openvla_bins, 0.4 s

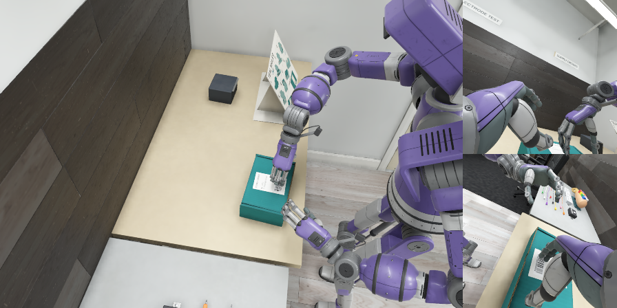R 194 65 1309, 7 50 86, -43 80 -42, 77, tips 15 2 124, 21 94 126, 4 93 125, -13 93 122. L 209 167 1140, -28 -54 79, 77 36 52, 62, tips 15 -8 124, 21 -85 125, 4 -86 125, -12 -86 122. Base. Camera 1147, 1 -65 -76

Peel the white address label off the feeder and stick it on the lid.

144 79 126 114 143 161 221 128 128 128 128 125 128 128 126 128 128 128 128 128 128 128 128 128 128 166 128 128 128 128 128 128 128 128 128 128 128 128 128 128 128
